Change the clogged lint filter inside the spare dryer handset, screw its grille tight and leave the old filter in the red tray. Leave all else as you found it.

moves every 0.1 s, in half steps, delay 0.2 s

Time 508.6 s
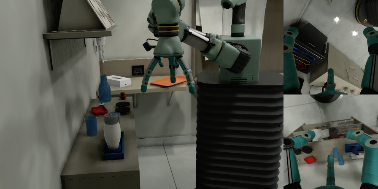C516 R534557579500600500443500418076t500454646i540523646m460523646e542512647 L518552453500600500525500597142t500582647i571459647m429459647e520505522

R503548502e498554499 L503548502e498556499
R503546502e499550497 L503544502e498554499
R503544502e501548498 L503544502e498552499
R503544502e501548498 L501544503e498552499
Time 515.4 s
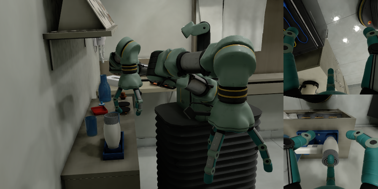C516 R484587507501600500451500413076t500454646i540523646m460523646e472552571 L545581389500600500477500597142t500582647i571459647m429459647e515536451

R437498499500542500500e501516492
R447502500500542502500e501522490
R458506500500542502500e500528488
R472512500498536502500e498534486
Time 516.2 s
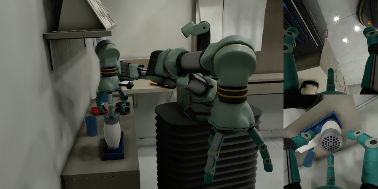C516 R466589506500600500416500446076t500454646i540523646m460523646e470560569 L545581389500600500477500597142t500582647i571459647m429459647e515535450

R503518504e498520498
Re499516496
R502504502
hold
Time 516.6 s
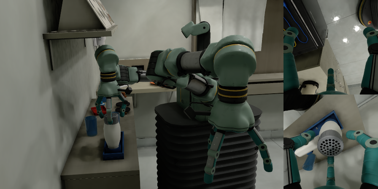C516 R465594506500600500414501449076t500454646i540523646m460523646e470565569 L545581389500600500477500597142t500582647i571459647m429459647e515535450

hold
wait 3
R503494504
R503494506
hold
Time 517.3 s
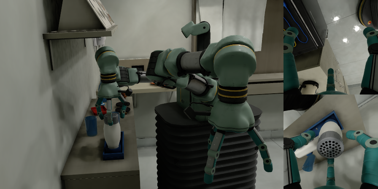C516 R465595506500600500414501449076t500454646i540523646m460523646e470566569 L545581389500600500477500597142t500582647i571459647m429459647e515535450

hold
hold
R500498502t500504500i496498500m504498500
R498498502500498502500t500505500
Ri496497500m504497500
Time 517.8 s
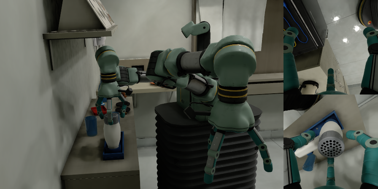C516 R465594506500600500414500449076t500454646i540523646m460523646e470566569 L545581389500600500477500597142t500582647i571459647m429459647e515535450

R498498502500496500500t500505500i496497500m504497500
Rt500505500i496497500m504497500
R500498502498496500500i496498500m504498500
Rt500505500i496498500m504498500
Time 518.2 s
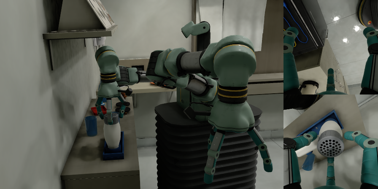C516 R465594506500600501415500448066t500459646i536520647m464520647e470565569 L545581389500600500477500597142t500582647i571459647m429459647e515535450

Rt500505500i496498500m504498500
R501498504500498500500i496498500m504498500
R501498504500496500500t500499500i496498500m501500500
R501498504500494500500t500506499i493496498m508496498e500492502
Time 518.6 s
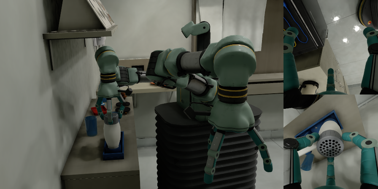C516 R465594506500600500416500446056t500464647i531518647m469518647e470566569 L545581389500600500477500597142t500582647i571459647m429459647e515535450

R500498502500492500500t500519493i477487490m523487490e502490500
R503498504500484500500t500531486i465479479m536479479e501488504
R503498504500472500500t500534484i461477475m539477475
R503496504500452500500i463477476e501474508
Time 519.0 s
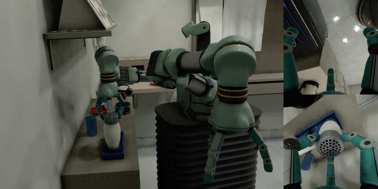C516 R465595506500600500418500443053t500465646i529517646m470517646e469565570 L545581389500600500477500597142t500582647i571459647m429459647e515535450

R500496502500432500500t500532485m541480475
R499496504500404500500i466475477m542482476
R499496504498380500500
R501496504498366500500
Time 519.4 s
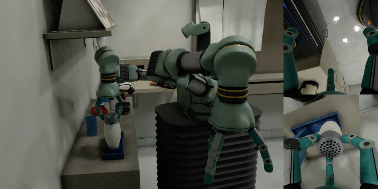C516 R465595506500600501434501425050t500467646i526518645m468514646e469561571 L545581389500600500477500597142t500582647i571459647m429459647e515536451

R500496502498362500500
R502496502500362500500
R502496502500362500500
R502496502500362500500
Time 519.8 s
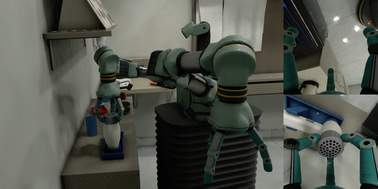C516 R465595506500600500502500400050t500467646i527517646m470516646e470557573 L545581389500600500477500597142t500582647i571459647m429459647e515536451

R502496502500362500500
R503496504500362500500
R503496504498362500500
R501496504498362500500e504486499
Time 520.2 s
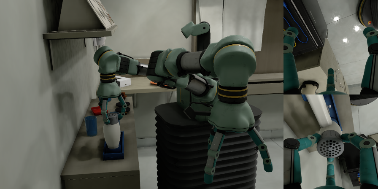C516 R465595506500600500576500435050t500467646i528517646m470516646e471551574 L545581389500600500477500597142t500582647i571459647m429459647e515536450

R500496502500362500500
R502496502500362500500
R502496502500362500500
R503496504498362500500i464475476m541480475
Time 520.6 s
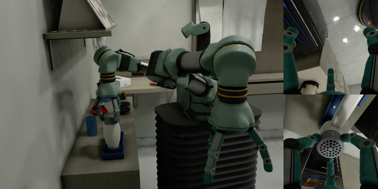C516 R465594506501600500599499513050t500467646i528517646m470516646e471548575 L545581389500600500477500597142t500582647i571459647m429459647e515536450

R503496504498362500500
R503496504498362500500
R502496502500362500500e505494495
R502496502500362500500
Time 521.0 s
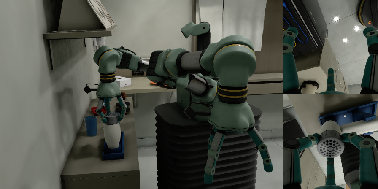C516 R465594506500600500557500582050t500467646i528516646m471517646e473544576 L545581389500600500477500597142t500582647i571459647m429459647e515536450

R501496504500362500500
R501496504498362500500
R503496504498362500500
R503496504500362500500
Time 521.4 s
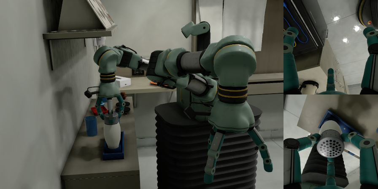C516 R465594506500600501478500597050t500467646i529516646m471517646e473542575 L545581389500600500477500597142t500582647i571459647m429459647e515535450

R503496504500362500500i462477476m539480476
R501496504500362500500
R500496502498362500500
R501496504500362500500
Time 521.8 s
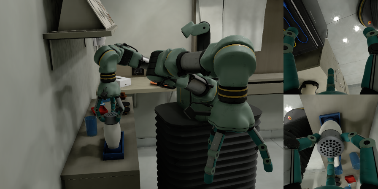C516 R465594506500600501413500549050t500467646i529515646m472517646e475540576 L545581389500600500477500597142t500582647i571459647m429459647e515536450

R503496504500366500500e503500493
R502496502500386500500
R502496502500412500500
R502496502500446500500
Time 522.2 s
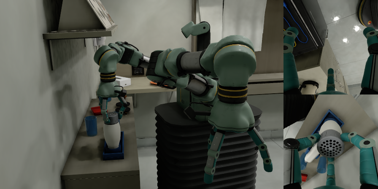C516 R465594506500600500405500468050t500467646i529516646m472517646e475538576 L545581389500600500477500597142t500582647i571459647m429459647e515536451

hold
Ri462478475m538479476
hold
hold
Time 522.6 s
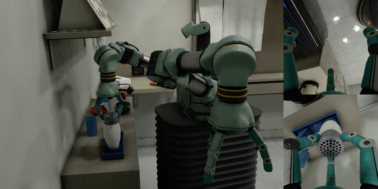C516 R465594506500600500425500433050t500467646i529516646m472517646e475538576 L545581389500600500477500597142t500582647i571459647m429459647e515536451

R501496504500502500500t500517494i478487491m522488491
R501496504500504500500t500499500i500499500m501500500
R503496504500506500500t500499500i501500500m499501500
R503498504500512500500t500498500i502501500m498501500
R503498504500524500500t500498500i502502500m497502500
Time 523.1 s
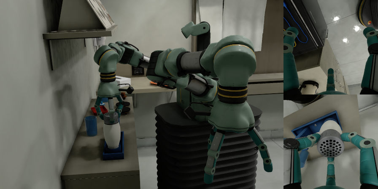C516 R465594506500600500425500434052t500466646i530516646m471517646e475538576 L545581389500600500477500597142t500582647i571459647m429459647e515536450

R503498504500542500500t500495500i504503500m495502500
R502498502500566500500t500495500i504504500
R502498502500590500500t500497500i503503500
R502498502500612500500
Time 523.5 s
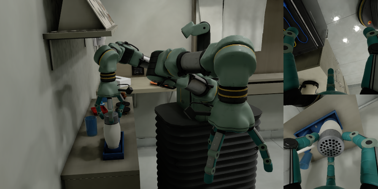C516 R465594506500600500417500444059t500462646i533518647m468519646e475538576 L545581389500600500477500597142t500582647i571459647m429459647e515536450

R503498504500626500500e495514495
R503498504500632500500
R501498504500634500500
R500498502500634502500
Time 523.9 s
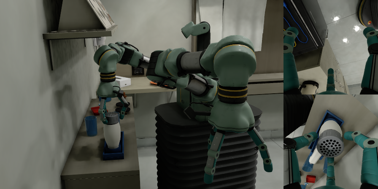C516 R465594506500600500400500502066t500459646i536521646m465520646e475539576 L545581389500600500477500597142t500582647i571459647m429459647e515536450

R502496502500636502500
R503496504500636500500
R503498504500636500500e493518497
R501498504500636500500
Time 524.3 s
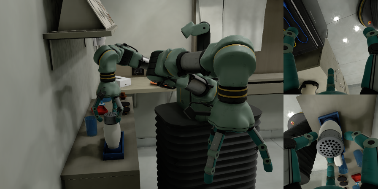C516 R464594506500600501433500574066t500459646i536521646m465520646e475540575 L545581389500600500477500597142t500582647i571459647m429459647e515536451

R502498502500636500500
R502498502500636502500
R503498504500636502500
R503498504500636502500e493522497
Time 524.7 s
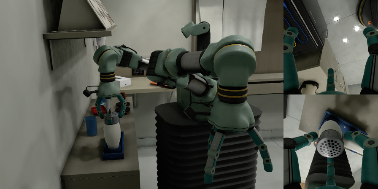C516 R464594506501600500509500600066t500459646i536521646m465520646e473543575 L545581389500600500477500597142t500582647i571459647m429459647e515536451

R503498504500636500500
R503498504500636500500
R502498502500634500500
R502498502500634500500
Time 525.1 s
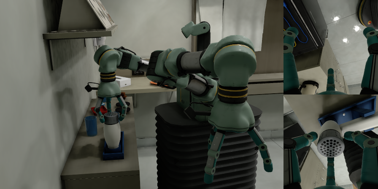C516 R465594506500600500580500561066t500459646i536521646m465520646e472546575 L545581389500600500477500597142t500582647i571459647m429459647e515535450

R502496502500636500500
R501496504500636500500
R503498504500636500500e495526491
R503498504500636500500
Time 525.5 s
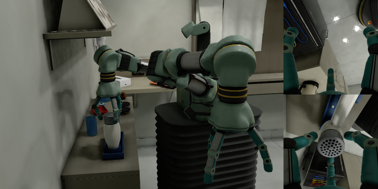C516 R465594506500600500599500483066t500459646i536521646m465520646e471548575 L545581389500600500477500597142t500582647i571459647m429459647e515536450

R502498502500636500500
R502498502500634502500
R502498502500634502500
R503498504500634500500
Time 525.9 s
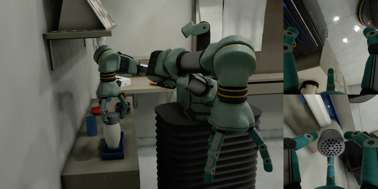C516 R465594506500600500554500416066t500459646i536521646m465520646e470552574 L545581389500600500477500597142t500582647i571459647m429459647e515535450

R503498504500636500500e498530486
R503498504500636500500
R502498502500632500500e500538484
R500498502500614500500
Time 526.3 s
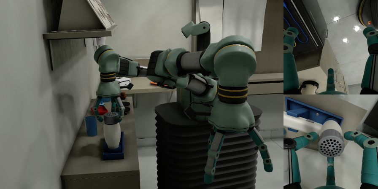C516 R465594506500600500476500403066t500459646i536521646m465520646e470556573 L545581389500600500477500597142t500582647i571459647m429459647e515535450

R500496502500588500500
R500496502500552500500
hold
hold
